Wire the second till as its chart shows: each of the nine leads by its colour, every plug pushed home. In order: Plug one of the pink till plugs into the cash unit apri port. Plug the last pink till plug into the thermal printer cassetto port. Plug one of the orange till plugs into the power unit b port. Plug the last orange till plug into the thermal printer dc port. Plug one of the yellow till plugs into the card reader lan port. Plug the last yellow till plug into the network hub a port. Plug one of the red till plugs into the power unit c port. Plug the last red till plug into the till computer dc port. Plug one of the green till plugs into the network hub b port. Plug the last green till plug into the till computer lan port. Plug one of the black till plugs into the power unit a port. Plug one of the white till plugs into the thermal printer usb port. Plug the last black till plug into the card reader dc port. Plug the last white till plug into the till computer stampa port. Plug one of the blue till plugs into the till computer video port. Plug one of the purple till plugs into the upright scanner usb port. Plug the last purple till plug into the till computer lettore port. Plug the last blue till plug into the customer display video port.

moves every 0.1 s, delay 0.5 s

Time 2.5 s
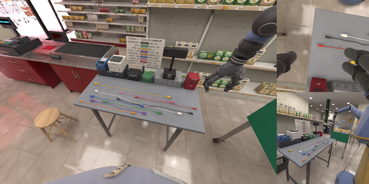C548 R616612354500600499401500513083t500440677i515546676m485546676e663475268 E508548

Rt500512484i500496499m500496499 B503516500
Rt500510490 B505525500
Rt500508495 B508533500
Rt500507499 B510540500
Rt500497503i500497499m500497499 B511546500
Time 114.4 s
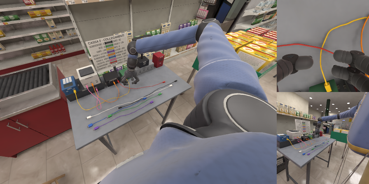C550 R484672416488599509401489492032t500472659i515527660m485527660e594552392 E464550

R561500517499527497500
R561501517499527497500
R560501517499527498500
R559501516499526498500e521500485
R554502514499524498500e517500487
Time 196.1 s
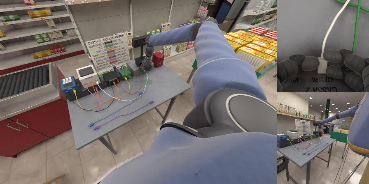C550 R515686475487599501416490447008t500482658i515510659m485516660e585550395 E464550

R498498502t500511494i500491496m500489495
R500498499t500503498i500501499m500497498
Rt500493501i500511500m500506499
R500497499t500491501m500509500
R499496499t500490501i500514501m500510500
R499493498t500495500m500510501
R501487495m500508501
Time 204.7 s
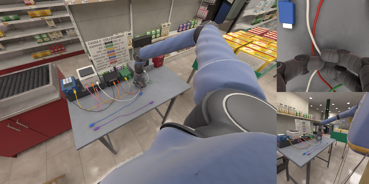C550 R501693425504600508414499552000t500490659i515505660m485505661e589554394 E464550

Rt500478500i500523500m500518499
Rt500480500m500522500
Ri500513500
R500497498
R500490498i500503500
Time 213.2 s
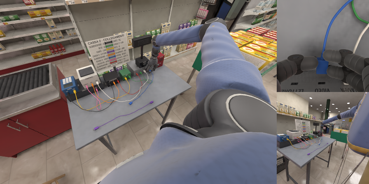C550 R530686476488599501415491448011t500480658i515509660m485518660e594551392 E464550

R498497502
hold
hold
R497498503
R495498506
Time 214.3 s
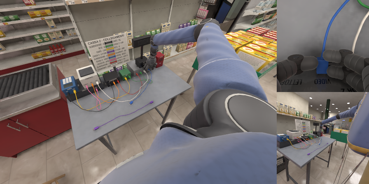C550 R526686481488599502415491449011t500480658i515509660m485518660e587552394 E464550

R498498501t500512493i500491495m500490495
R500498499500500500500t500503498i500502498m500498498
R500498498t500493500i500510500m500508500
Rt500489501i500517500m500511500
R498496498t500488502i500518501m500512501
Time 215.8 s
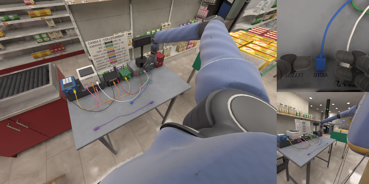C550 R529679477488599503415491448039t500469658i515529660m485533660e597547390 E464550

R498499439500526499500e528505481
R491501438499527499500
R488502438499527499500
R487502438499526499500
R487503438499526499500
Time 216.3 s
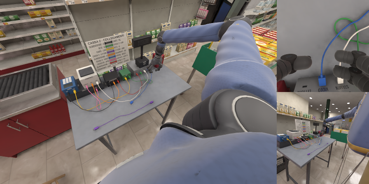C550 R538672455490599506405493470037t500470658i515529660m485529660e621546377 E464550

R487502438498527499500
R487502438498526499500e493500505
R487502440498526499500e490498507
R487502442498525499500
R489504446498523499500
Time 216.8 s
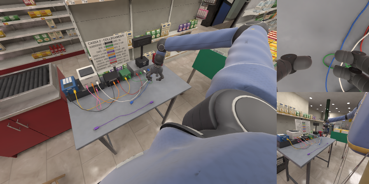C550 R534674422497599511402495519037t500470658i515529660m485529660e629549372 E464550

R490505452498521499500
R492508461498518499500
R494511469498514499500
R495514480499509499500
R497514489500505500500e493504504
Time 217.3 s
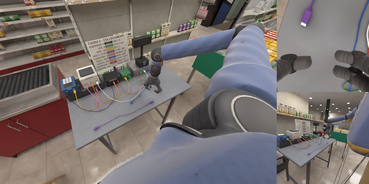C550 R528675391503600509422497563037t500470658i515529660m485529660e624550376 E464550

R499508495
hold
hold
hold
R500507500499501500500t500503500i500496500m500496500
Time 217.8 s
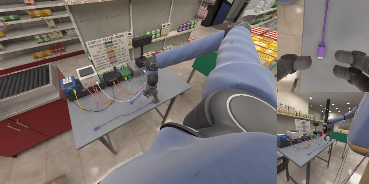C550 R525682375507600506441499581037t500470658i515529660m485529660e615552381 E464550

R501515501499503500500t500504500i500495500m500495500
R502520500500503500500t500504500m500495500
R502520500500502500500t500503500i500496500m500496500
R501516499500501500500t500503500
R500511499t500499500i500499500
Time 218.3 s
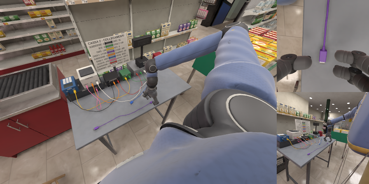C550 R525683374507600506442499582037t500470658i515529660m485529660e615553381 E464550

R500506498t500503498i500497499m500496498
Rt500500499i500499500m500499500
Rt500503499i500498500m500497499
Rt500500501i500501502m500502501
Rt500503501i500498502m500497501
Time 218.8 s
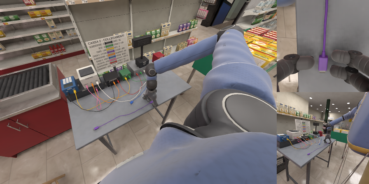C550 R526694375507600504446500584026t500475659i515523660m485523660e613557382 E464550

Rt500504501i500497502m500496501
Rt500505500
Rt500504500i500496501m500495499
Rt500504500i500496501m500494499
Rt500498500m500500499
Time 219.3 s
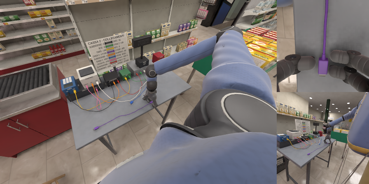C550 R526695375507600505446500584022t500476658i515521659m485521660e614557382 E464550

Ri500497501m500501500
Ri500496501
hold
Ri500496501
Ri500496501
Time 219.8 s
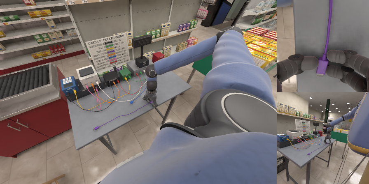C550 R526695375507600505446500584012t500481658i515515659m485516660e614557382 E464550

Rt500504499i500500501m500498499
Rt500509496i500497498m500494497
Rt500514494i500493496m500489495
Rt500514493i500491495m500488494
hold
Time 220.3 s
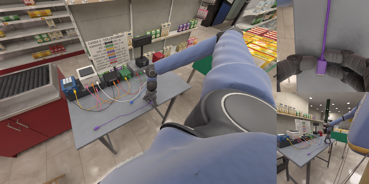C550 R526695375507600505446500584012t500479658i515510659m485517660e614557382 E464550

hold
R499491499e503495499
R500482500e507491497
R502474504500497500500
R506471509500493500500
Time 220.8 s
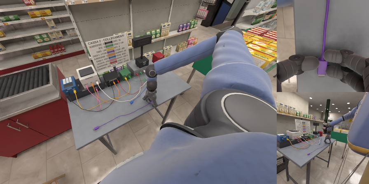C550 R526695375507600505446500584008t500482657i515510658m485516660e614557382 E464550

R512472520500489500500
R519477531500485500500
R525487542501483500500
R528494549501481500500
R530497552501480500500e521499482
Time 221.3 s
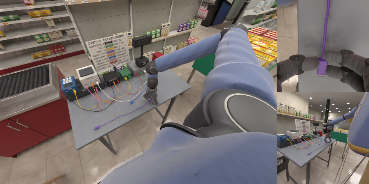C550 R527686377506600505441499581008t500482658i515510659m485516660e618553379 E464550

R531498552501480500500e519498484
R530498552501480501500
R531498552501479500500
R532498553501479500500
R530498553501479500500
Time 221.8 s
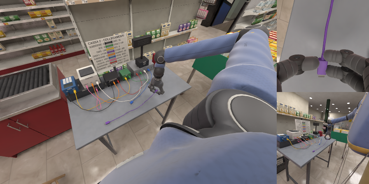C550 R540680401503600507418499558008t500482658i515510659m485516660e632551369 E464550

R530498552501480500500
R530497552501480501500e494498506
R530497553501479501500e490496509
R530498553501479500500e484496516
R530498553501480500500e478498519
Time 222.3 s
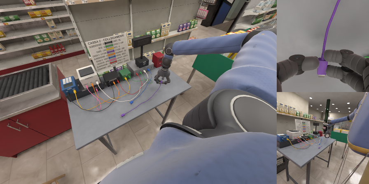C550 R556680430499600507403498523008t500482658i515510659m485516660e637552365 E464550

R527498554501480500500e470498523
R519501555501480500500e460499531
R508504556502480499500e449502536
R496506551502481499500e442505537
R487507545501484499500e437511536
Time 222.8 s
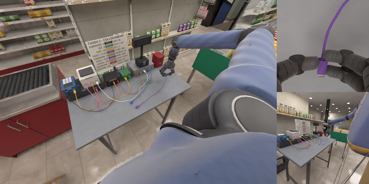C550 R572680460494600505401495484008t500483658i515510659m485516660e631550370 E464550

R483507535501489499500e443520529
R482505528502494499500e452523522
R486505520
R489506513
R493502506
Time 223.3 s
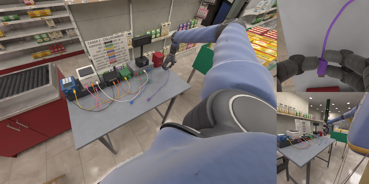C550 R576682488492600502413494451008t500482658i515510659m485516660e605549386 E464550

hold
hold
hold
hold
hold
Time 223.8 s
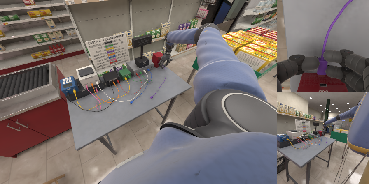C550 R569686499492600503416495447008t500482658i515510659m485516660e590557393 E464550

R500498498
hold
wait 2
R496498501
R492498505
R491498506
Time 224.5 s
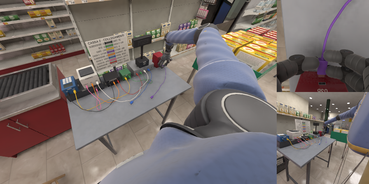C550 R569686499492600503415495447008t500482658i515510659m485516660e590557393 E464550

R494498505
R496498503
R497497502
R499497500
hold
hold
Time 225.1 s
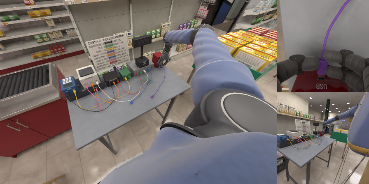C550 R566687502492600503415495447008t500482658i515510659m485516660e584558395 E464550

R498497502
R496497504
R493497506
R493497507
hold
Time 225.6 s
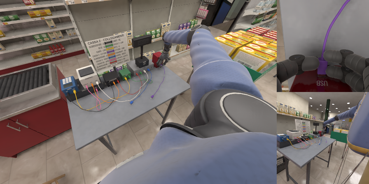C550 R566687503492600503415495447008t500483658i515510658m485516660e582559395 E464550

hold
hold
R499497500500500500500t500511494i500493497m500489495
R501497497t500501499i500503500m500498498
Rt500491500i500514501m500509499
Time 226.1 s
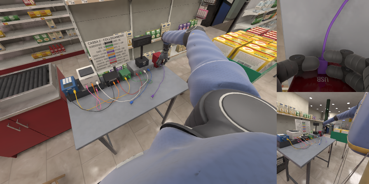C550 R564687506492600503416495446008t500483658i515510658m485517660e577561397 E464550

Rt500486502m500511500
R499496497t500485502i500517501m500513500
R499493495t500493502i500509501m500513501
R501487493t500498500m500510500
R504481490t500501499m500505500
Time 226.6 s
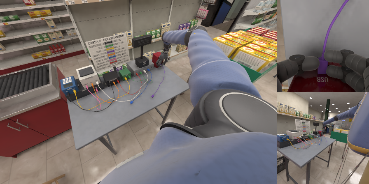C550 R565687505492600503416495446012t500481658i515514659m485518660e579560396 E464550

R509477483m500499500
R514475475499500500500m500496501
R520478466499496500500m500496500
R522482457499489500500
R516488447499480500500m500499500
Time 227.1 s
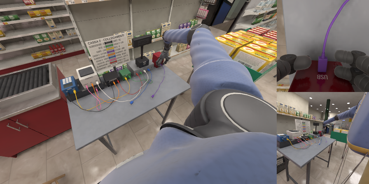C550 R566682503492600504416495446040t500469659i515529660m485533660e584557395 E464550

R506493440500472500500
R491498438500468500500
R478500438499466500500
R470502440499466500500
R467502441499467500500
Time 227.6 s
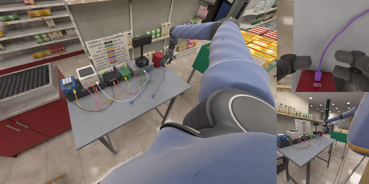C550 R575673485492600503425496433037t500469659i515529660m485529660e612547383 E464550

R467502440499467500500
R468502440499466501500
R468502441499466501500
R467503441499467501500
R467503441499467501500
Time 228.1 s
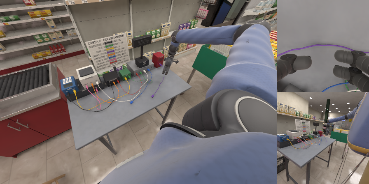C550 R564673453493600500477498403037t500469659i515529660m485529660e630548370 E464550

R468503442499467501500
R470503446499469500500e494497505
R474504451499473500500e490495508
R478507459499477501500
R483511467499481501500
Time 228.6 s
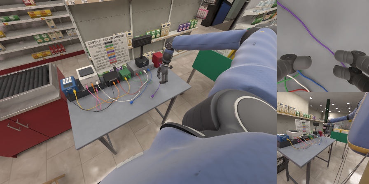C550 R547675422494600496538499407037t500469659i515529660m485529660e635550366 E464550

R489514479499487501500e493508506
R494515489499493500500e494509506
R498510495
hold
R500498498500500501500
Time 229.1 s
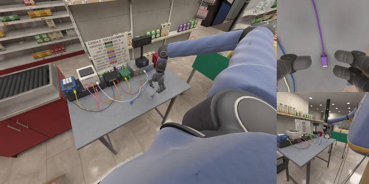C550 R535679398496600494576499435037t500469659i515529660m485529660e632549370 E464550

hold
hold
R499498499
hold
R499498500
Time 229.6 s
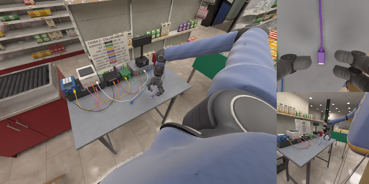C550 R534683396496600493580499440037t500469659i515529660m485529660e630551371 E464550

hold
hold
hold
R498507498500499500500t500505500i500495500m500495500
R496515498500498500500
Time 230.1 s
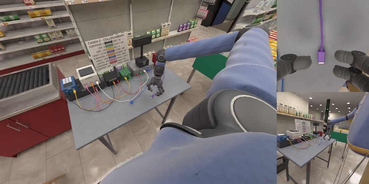C550 R534683396496600493580499440037t500469659i515529660m485529660e630551371 E464550

R496520497500498500500i500495500m500495500
R497521497501498500500t500503500i500497500m500496500
R499517497t500499500i500499500m500499500
R500511498t500501499i500497499m500498499
R500505499t500501500i500499500m500499500
Rt500502499i500498499m500498499
